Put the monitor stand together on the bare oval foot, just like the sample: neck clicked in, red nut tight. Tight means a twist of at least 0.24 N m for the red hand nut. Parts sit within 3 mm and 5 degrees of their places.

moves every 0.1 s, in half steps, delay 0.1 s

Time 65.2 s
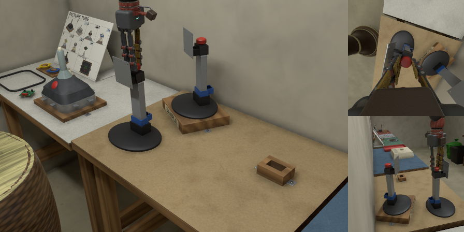C529 R464606538500600500562500578034e423478460

R501496496500622500500
R501496496500620500500
R501496496500620500500
R501496496500620500500
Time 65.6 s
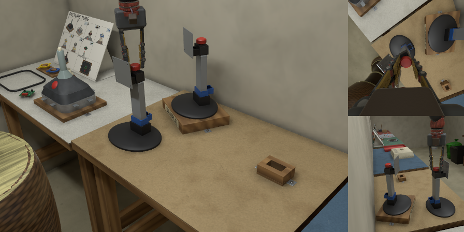C529 R464606538500600500600500506034e423479460

R501496496500620500500
R501496496500620500500
R499496496500620500500
R499496496500620500500
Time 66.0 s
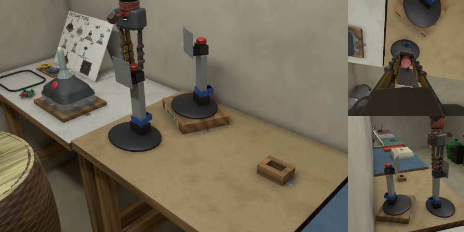C529 R464606538500600500571500430034e423479460

R499496498500620500500
R501496498500620500500
R501496498500620500500
R501496496500620500500
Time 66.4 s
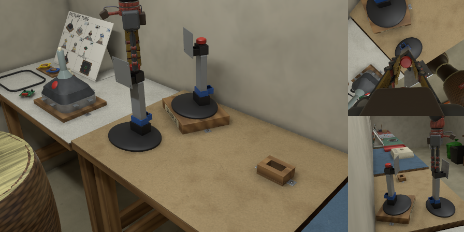C529 R464606538500600499496499400034e423479460

R501496496500620500500
R501498496500620500500
R499496496500620500500
R499496496500620500500
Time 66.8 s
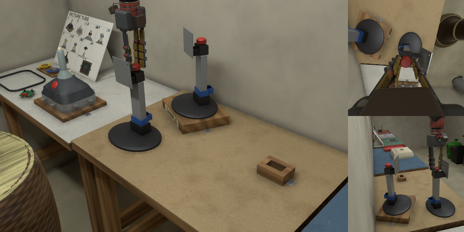C529 R464606538500600500423500436034e423479460

R499498498500620500500
R501496498500622500500
R501496498500614500500
R501496496500574500500
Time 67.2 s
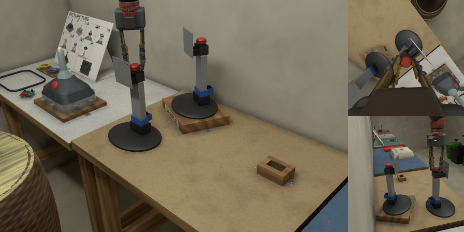C529 R464606538500600499401500513034e423479460

R501496496500530500500
Re508504517
hold
hold
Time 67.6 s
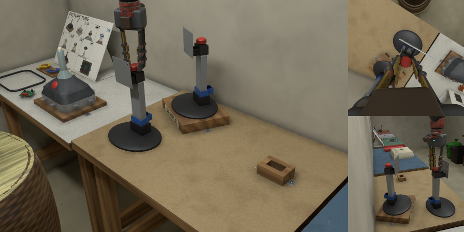C529 R464606538500600500404500526034e423479460

hold
R501496498500500500515
R501496498500500500508
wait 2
R499498496
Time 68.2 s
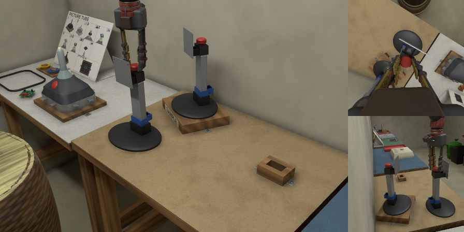C529 R464606538500600499404500526040e423479460

hold
R499498496500474500500
R501496496500430500500
R501496496500396500500
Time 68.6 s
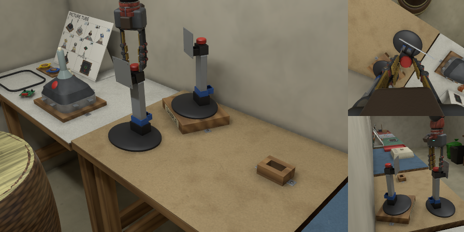C529 R464606538500600499401500515042e423479461

R501496496500382500500
R501496498500380500500
R501496498500380500500
R501496498500380500500
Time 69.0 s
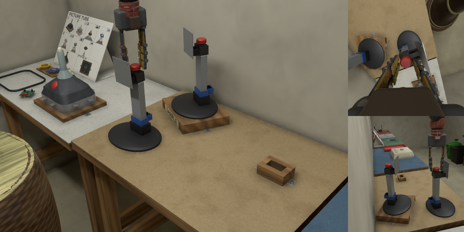C529 R464606538500600499421500439042e423479461

R501496496500380500500
R501496496499380502500
R501496496499380502500
R501496496500380500500
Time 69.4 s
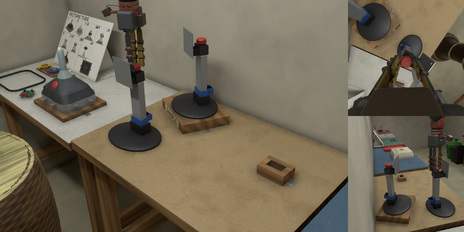C529 R464606538500600499493499400042e423479461

R501496498502380501500
R499496498500380500500
R501498496500380500500
R501498496500380500500
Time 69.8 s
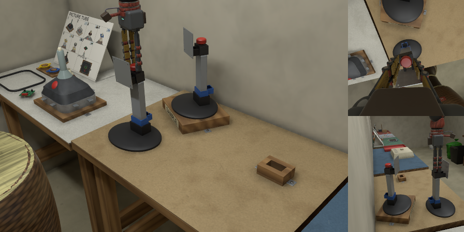C529 R464606538500600499569499428042e423479460

R501496496500380500500
R501496496500380500500
R499496498500380500500
R501498498500380500500
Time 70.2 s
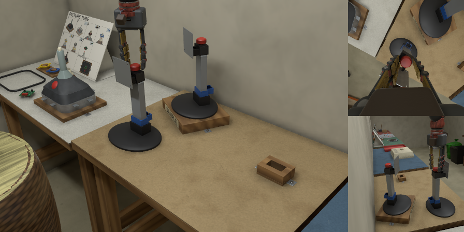C529 R464606538500600500600500503042e423479460

R501496498500380500500
R501496496500380500500
R501496496500380500500
R499496496500380500500
